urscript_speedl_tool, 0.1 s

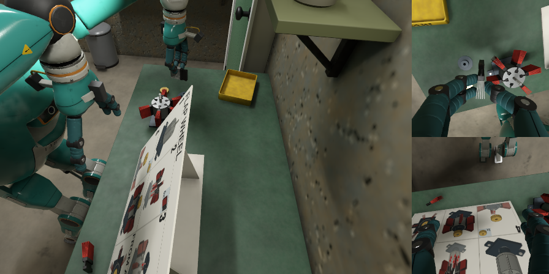R -195 372 306, 0 100 0, 13 0 99, 126, tips 0 -75 146, 12 74 147, -12 74 147. L -65 431 640, 0 100 -1, -38 -1 -92, 6, tips 0 13 145, 12 -10 147, -12 -11 147. Base. Camera 591, 5 77 64, 100 -6 0

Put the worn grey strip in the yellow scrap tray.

speedl(in_tool([0.000, 0.000, 0.000, 0.00, 0.00, 0.00]), a=5) # right
rq_move(0) # right
set_thumb([0.000, 0.000, 0.000]) # right
set_index([0.000, 0.000, 0.000]) # right
set_middle([0.000, 0.000, 0.000]) # right
speedl(in_tool([0.157, -0.165, 0.001, -0.02, -0.02, -0.46]), a=5) # left
rq_move(255) # left
set_thumb([0.000, 0.000, 0.000]) # left
set_index([0.000, 0.000, 0.000]) # left
set_middle([0.000, 0.000, 0.000]) # left
set_base([0.000, 0.000, 0.00])
